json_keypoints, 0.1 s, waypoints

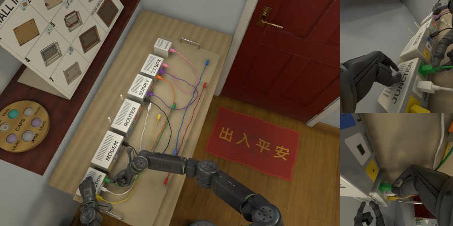R 651 52 51, 41 91 -6, -25 5 -97, 0, tips 10 33 104, 13 48 106, 6 37 55, -8 36 48, -18 34 44. L 708 118 87, 41 -24 -88, -76 44 -48, 0, tips 14 -35 100, 13 -56 105, 6 -37 62, -8 -34 55, -18 -33 50. Base. Camera 309 81 1397, 26 -32 -91, -74 -67 3
{"right": {"points": [601.7, -57.4, 59.1, 653.5, 51.3, 61.2, 648.5, 52.2, 41.8], "thumb": [10.2, 33.3, 103.5], "index": [13.3, 47.8, 105.9], "middle": [5.6, 36.8, 54.7], "ring": [-8.2, 35.6, 48.0], "little": [-18.0, 34.3, 44.2]}, "left": {"points": [658.1, 146.8, 192.1, 700.1, 122.4, 81.9, 715.3, 113.6, 91.5], "thumb": [13.8, -34.6, 100.4], "index": [13.1, -55.6, 104.9], "middle": [5.6, -36.9, 62.3], "ring": [-8.1, -33.5, 55.4], "little": [-17.9, -32.8, 50.4]}, "base": [0.0, 0.0, 0.000]}

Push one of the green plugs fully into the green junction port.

{"right": {"points": [601.4, -60.1, 58.9, 654.2, 48.3, 64.6, 647.5, 49.6, 38.4], "thumb": [12.7, 24.3, 104.4], "index": [12.3, 54.0, 105.3], "middle": [5.6, 36.2, 61.7], "ring": [-8.2, 33.4, 54.3], "little": [-17.3, 32.8, 49.3]}, "left": {"points": [654.5, 142.7, 207.4, 679.3, 128.7, 86.4, 728.6, 100.6, 116.9], "thumb": [10.9, 11.2, 102.0], "index": [13.1, -56.8, 105.0], "middle": [5.6, -36.9, 61.7], "ring": [-8.1, -33.4, 55.4], "little": [-17.8, -32.9, 50.5]}, "base": [0.1, 0.0, 0.000]}
